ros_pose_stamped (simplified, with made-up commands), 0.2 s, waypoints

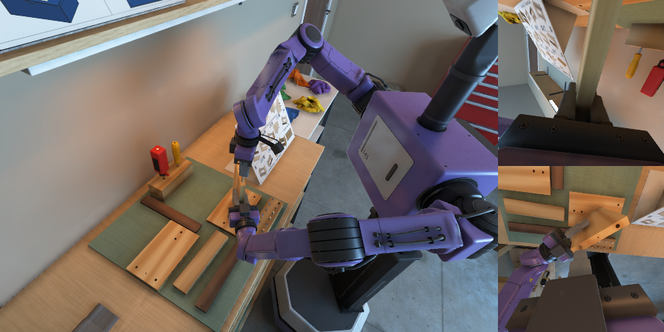R 496 -55 302, 0 0 -100, -28 -96 0, 0. L 502 -81 170, 10 -99 0, 99 10 1, 20. Base. Camera 577 497 874, -12 -71 -70, -99 8 9
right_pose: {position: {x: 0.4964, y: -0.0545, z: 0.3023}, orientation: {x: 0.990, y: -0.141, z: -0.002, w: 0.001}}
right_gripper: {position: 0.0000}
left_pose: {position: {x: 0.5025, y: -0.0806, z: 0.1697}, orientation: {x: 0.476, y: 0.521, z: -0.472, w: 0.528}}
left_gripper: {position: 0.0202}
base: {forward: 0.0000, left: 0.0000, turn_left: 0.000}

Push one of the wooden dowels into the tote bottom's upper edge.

right_pose: {position: {x: 0.4973, y: -0.0552, z: 0.2925}, orientation: {x: 0.989, y: -0.146, z: 0.000, w: 0.004}}
right_gripper: {position: 0.0002}
left_pose: {position: {x: 0.5021, y: -0.0807, z: 0.1667}, orientation: {x: 0.477, y: 0.521, z: -0.471, w: 0.528}}
left_gripper: {position: 0.0013}
